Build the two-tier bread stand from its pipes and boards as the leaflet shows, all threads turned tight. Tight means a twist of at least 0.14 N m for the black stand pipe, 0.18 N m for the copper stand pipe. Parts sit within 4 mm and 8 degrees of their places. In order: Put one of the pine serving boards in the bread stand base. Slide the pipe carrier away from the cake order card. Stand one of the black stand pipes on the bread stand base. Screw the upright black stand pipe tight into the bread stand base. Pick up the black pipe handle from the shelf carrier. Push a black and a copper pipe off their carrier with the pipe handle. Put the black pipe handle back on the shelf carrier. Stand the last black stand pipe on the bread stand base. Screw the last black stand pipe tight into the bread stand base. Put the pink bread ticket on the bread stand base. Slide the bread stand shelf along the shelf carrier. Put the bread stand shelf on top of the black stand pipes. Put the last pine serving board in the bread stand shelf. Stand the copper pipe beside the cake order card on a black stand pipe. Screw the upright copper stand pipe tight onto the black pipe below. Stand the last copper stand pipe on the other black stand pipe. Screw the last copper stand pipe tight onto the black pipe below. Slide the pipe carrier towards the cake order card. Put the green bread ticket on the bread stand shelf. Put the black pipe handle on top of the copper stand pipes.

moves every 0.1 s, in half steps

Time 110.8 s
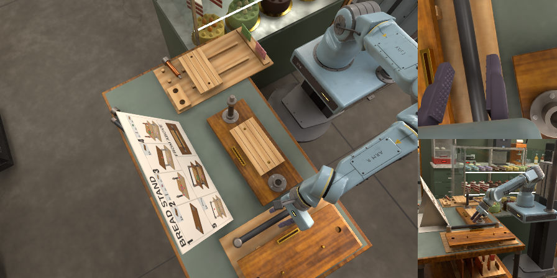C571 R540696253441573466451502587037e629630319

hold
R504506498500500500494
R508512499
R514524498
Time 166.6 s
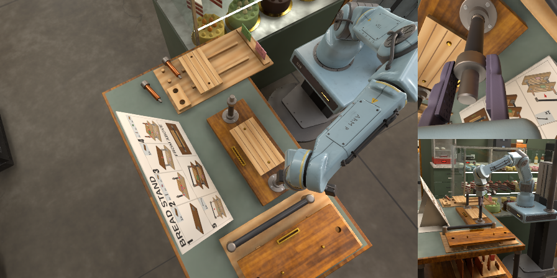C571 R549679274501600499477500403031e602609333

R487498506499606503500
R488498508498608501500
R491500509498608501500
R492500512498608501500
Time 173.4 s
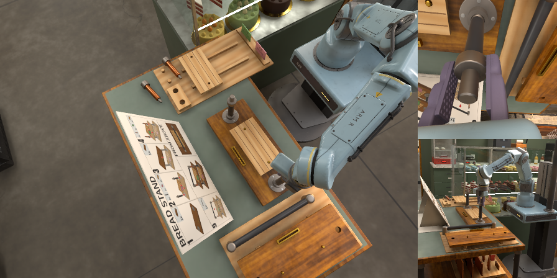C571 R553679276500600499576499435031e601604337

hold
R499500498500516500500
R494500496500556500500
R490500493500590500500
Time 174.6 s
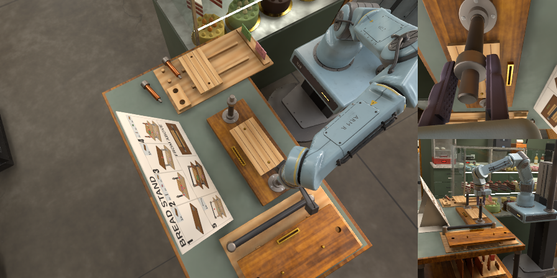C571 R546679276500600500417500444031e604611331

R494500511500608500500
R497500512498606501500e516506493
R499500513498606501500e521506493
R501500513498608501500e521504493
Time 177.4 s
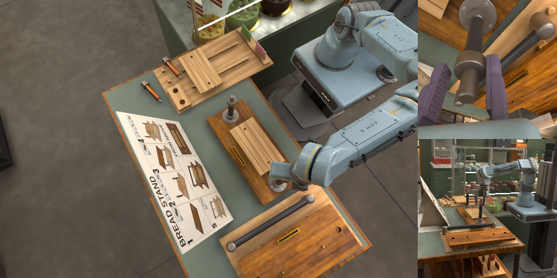C571 R553679277501600499598499481041e619619324

R501500502500490500500
R503500507500456500500
R506500513500424500500e504478514
R503502516500408500500e488458527
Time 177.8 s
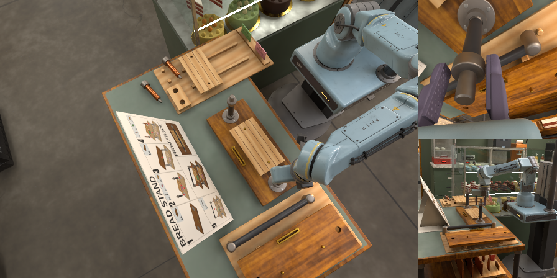C571 R554680279501600499598499520041e619617325

R496500515500408500500e480456529
R491498515500406500500e483470521
R492498510500406500500
R490500511500404500500
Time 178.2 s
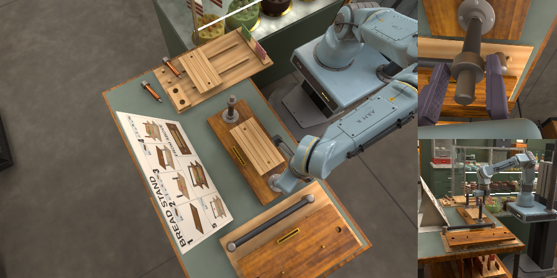C571 R552679282501600500560500580041e615610330

R486500508500404500500
R484500507500404500500
R482500504500400500500
R482500499500400500500
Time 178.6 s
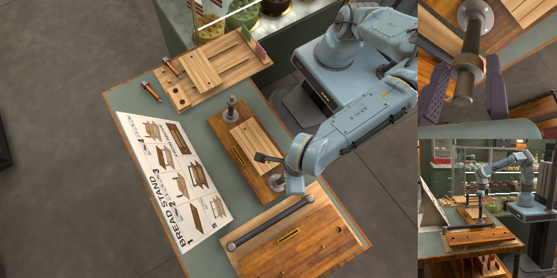C571 R549679283500600500491500600041e611608332

R482500495500400500500
R483500492500398500500
R487500491500396500500
R488500488499394498500
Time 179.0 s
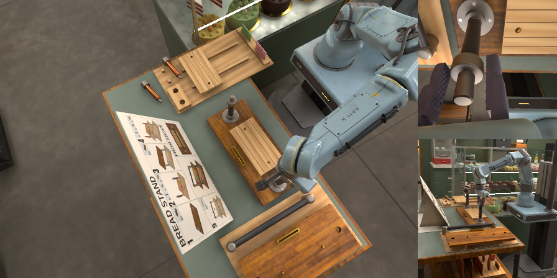C571 R546679281500600499424500565041e606607333

R491500484501392497500
R493500484500390500500
R499500483500390500500
R506500484500398500500
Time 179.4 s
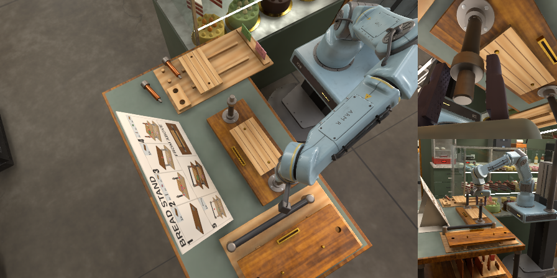C571 R545679278500600499401500488041e600608334

R506500489500430500500
R505500496500474500460
hold
R501500502500500500500
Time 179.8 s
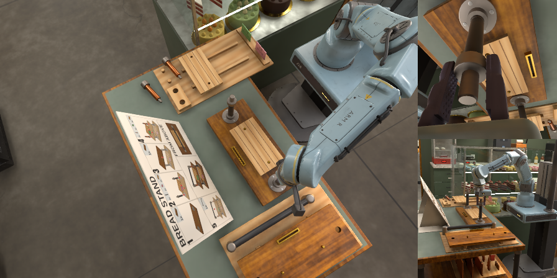C571 R546679277500600499406500467031e599607335

hold
R498500501500504500500
R498500505500536500500
R496500511500576500500
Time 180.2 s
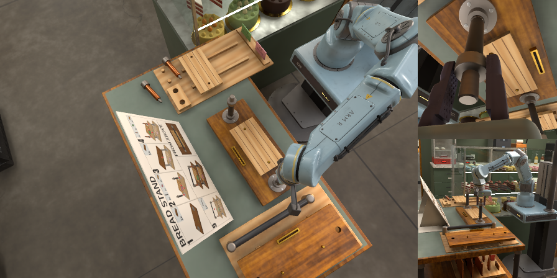C571 R546679278500600499401500484031e600607335

R499500513500600500500
R502500514500606500500
R504500514500604500500
R506500513500604500500
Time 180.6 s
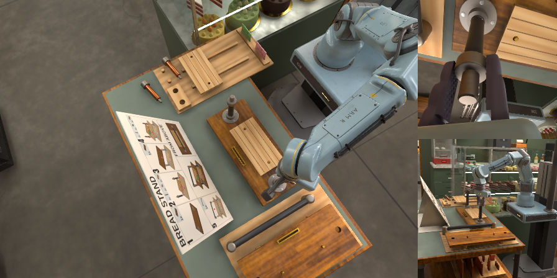C571 R547680280501600499419501559031e604607334

R509500509500602500500
R510500508500604500500
R511500506500604500500
R512500503500602500500
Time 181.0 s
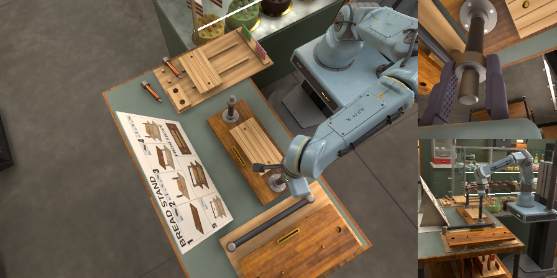C571 R549680282501600499475501597031e609608332

R513500501501602502500
R513500499501600502500
R510500498500590500500
R509500496500578500500
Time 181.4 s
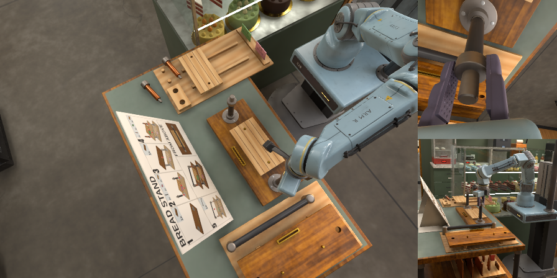C571 R552680282501600499552501585031e613609331

R506500495500572500500
R506500493500572500500
R506500493500570500500
R506500489500570500500
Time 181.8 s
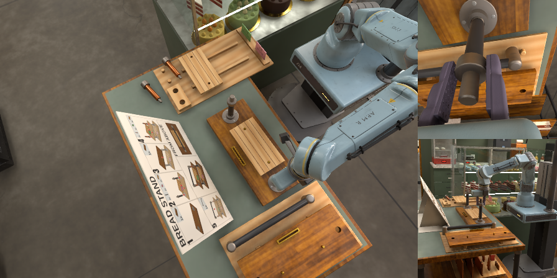C571 R553680280501600499588500548031e615611329

R505500491500550500500
R500502496500522500500
hold
hold
R500502500500502500513
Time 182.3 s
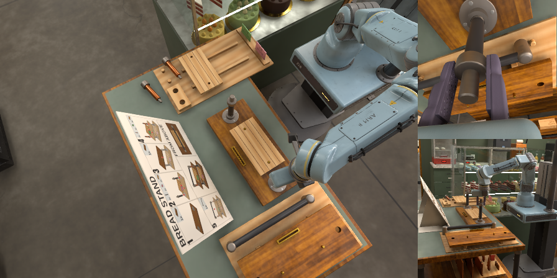C571 R553680280501600499594500534031e616612329

hold
hold
hold
hold
R500498500
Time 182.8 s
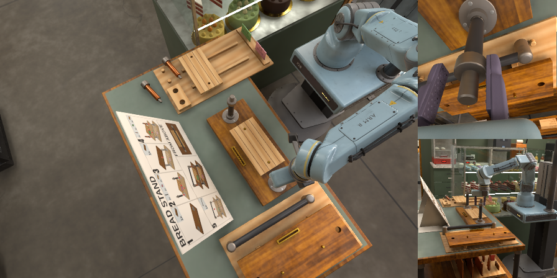C571 R553680280501600499594499533044e616612329

R503494501
R505478502
R505460502
R503450507500502500500
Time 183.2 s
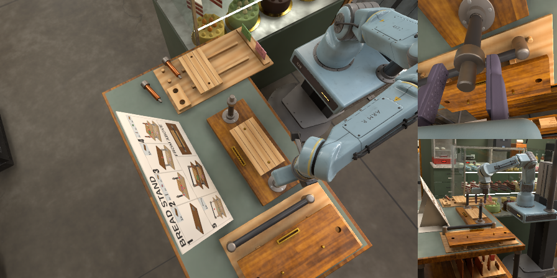C571 R554675280501600499594500533044e616610330

R501448517500504500528
R498460540501512497500
R496480568503520497500
R496500588504526494500e517472523
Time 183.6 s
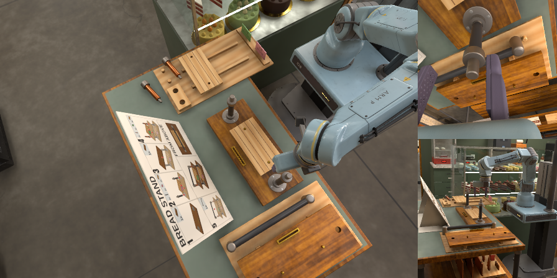C571 R553667289502600500597498524064e618603335

R496508598506530493500
R494512604506532493500
R495512605506532495500
R494512604508532494500
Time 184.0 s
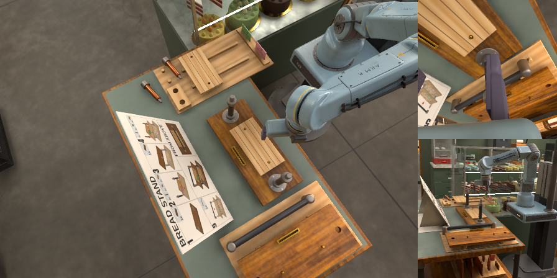C571 R552669311507600503600493501072e620597341

R495514605508532494500
R493516606508532494500
R496518603508532494500
R494520604509532496500
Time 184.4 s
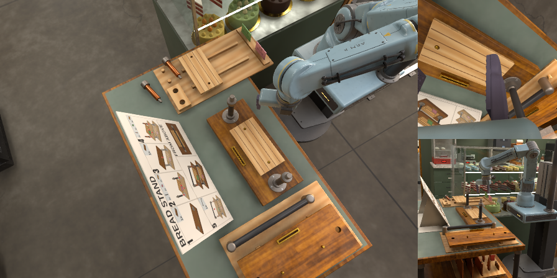C571 R551673333513599506596489476072e619594344

R495522605509532496500
R495524601509530496500
R493528602511530495500e469512490
R494530599512530497500
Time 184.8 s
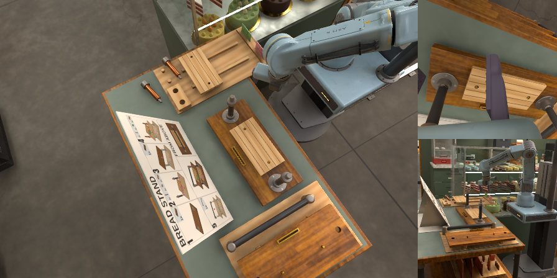C571 R549678356518598509588488453072e613594344

R494530599512532497500
R494532599512530497500
R493534602512530497500
R495534601512530497500
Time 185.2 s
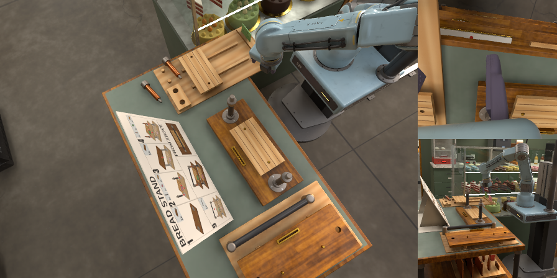C571 R548685378523596513574491433072e602598342

R494534599513532499500
R494532593513530499500
R495532590513528499500
R496524570510520498500
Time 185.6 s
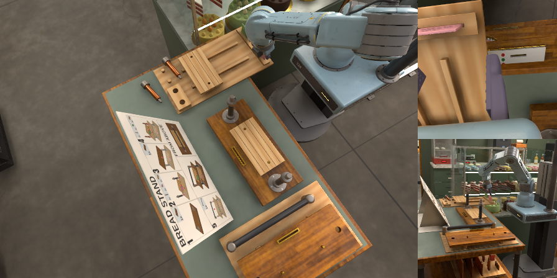C571 R546693399528595515556497417072e584605343

R497516547506514499500
R498508525504508500500
hold
hold
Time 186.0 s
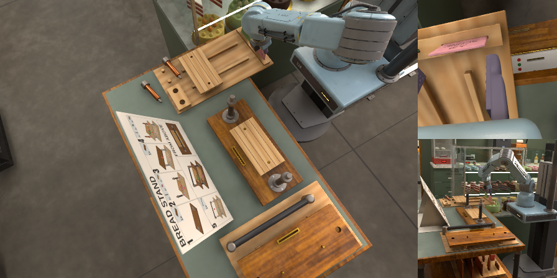C571 R546695406529594517550500413072e578608344

hold
R500506500
R497514499
R497526499500498500500
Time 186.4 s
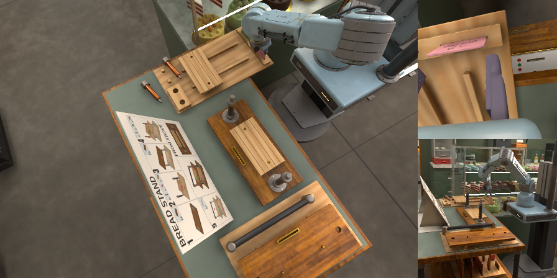C571 R545696406529594517550500414072e577609343

R496534500
R498536501
R501530502
R509518505
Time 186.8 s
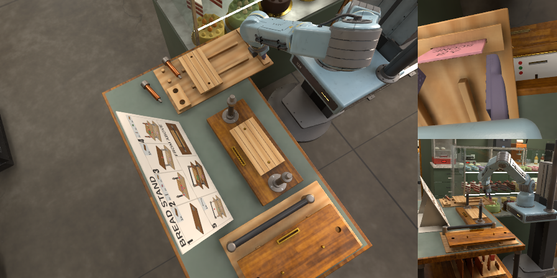C571 R545704406529594517551500414072e573613342

R512508508
R512502508
R512502508
R510502507
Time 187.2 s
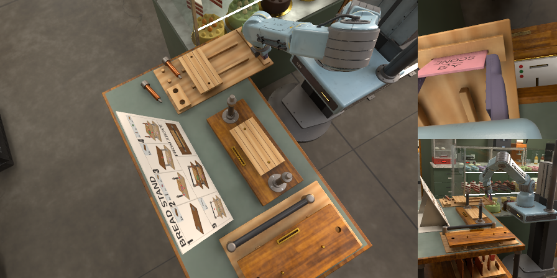C571 R548705407529594517551500414072e573613343

R506500504
hold
R503500501
hold
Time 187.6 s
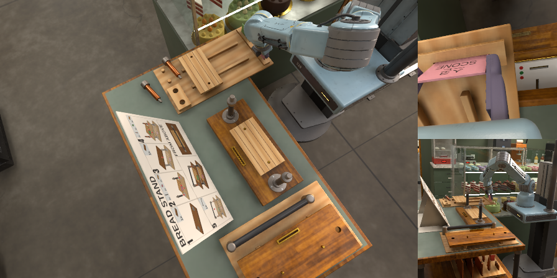C571 R549705408529594517551500414072e573613343

hold
R498500501500498500493
hold
R500500500500500500500
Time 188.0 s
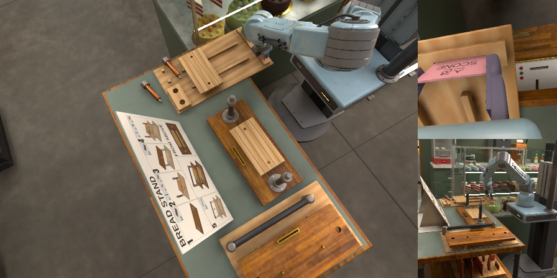C571 R549705408529594517552500414070e573613343

R500500500500500500492
hold
hold
R500498500500500500504
R500492500
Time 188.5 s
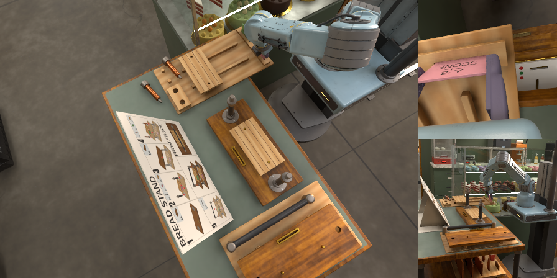C571 R549705408529594517552500414069e573613343

R500486500
R500482500
R500480500
R500480500
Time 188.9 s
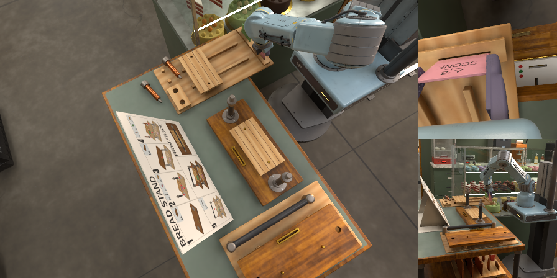C571 R549701408529594517552500414069e575610343

R500484500
R500492500
hold
R500500500
hold
